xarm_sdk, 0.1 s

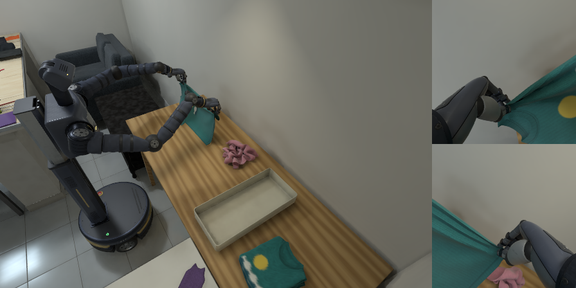R 805 -169 1033, 32 3 -95, 94 8 33, 0, tips 16 38 124, 22 52 126, 2 49 125, -12 47 122, -28 49 109. L 769 254 1033, 32 3 -95, -94 -8 -32, 0, tips 15 -37 125, 22 -52 126, 3 -51 125, -12 -47 122, -28 -48 109. Base. Camera 265 -1228 1896, 33 64 -69, 89 -46 0
right.set_servo_cartesian([805.1, -169.0, 1033.2, 161.0, 0.2, 95.1])
right.set_gripper_position(0)
right.move_thumb(15.9, 37.8, 124.5)
right.move_index(21.5, 51.8, 126.1)
right.move_middle(1.9, 48.7, 125.1)
right.move_ring(-12.4, 47.4, 122.0)
right.move_little(-27.6, 48.5, 109.4)
left.set_servo_cartesian([769.1, 253.9, 1032.9, -161.1, 0.3, -84.9])
left.set_gripper_position(0)
left.move_thumb(15.2, -36.7, 124.7)
left.move_index(21.6, -51.9, 126.2)
left.move_middle(2.9, -50.9, 125.3)
left.move_ring(-12.4, -46.9, 122.0)
left.move_little(-27.9, -48.5, 109.4)
base.move(0.0, 0.0, 0.0)

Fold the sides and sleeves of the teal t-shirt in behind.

right.set_servo_cartesian([812.9, -168.9, 1059.2, 158.1, 0.3, 95.1])
right.move_thumb(20.8, 77.1, 102.4)
right.move_index(18.4, 27.0, 113.6)
right.move_middle(5.6, 38.2, 118.9)
left.set_servo_cartesian([776.9, 256.2, 1058.9, -158.2, 0.2, -84.9])
left.set_gripper_position(1)
left.move_thumb(21.0, -77.1, 102.4)
left.move_index(18.5, -27.9, 113.7)
left.move_middle(4.8, -39.9, 119.1)
left.move_ring(-12.4, -46.8, 122.0)
left.move_little(-27.9, -48.4, 109.4)
